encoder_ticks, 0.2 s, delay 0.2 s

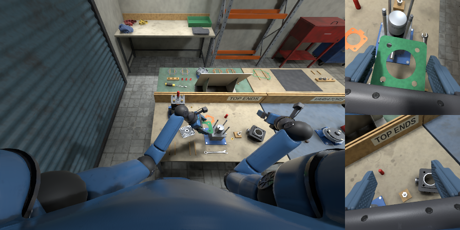R joints 50 9 130 21 -90 162, 455 -536 323, 72 -31 -62, -39 -92 0, 94. L joints -35 18 95 36 -84 131, 452 -209 206, 0 -72 -69, -100 0 0, 87. Torso joints 788. Base. Head 0 56. Camera 102 0 852, 56 0 -83, 0 -100 0
2615,2147,3523,2284,1027,3894,94,1647,2257,3128,2463,1095,3541,87,788,0,0,2048,2048,2685

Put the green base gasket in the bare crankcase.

2615,2147,3524,2284,1026,3895,94,1648,2326,3095,2464,1063,3558,85,788,0,0,2048,2047,2685
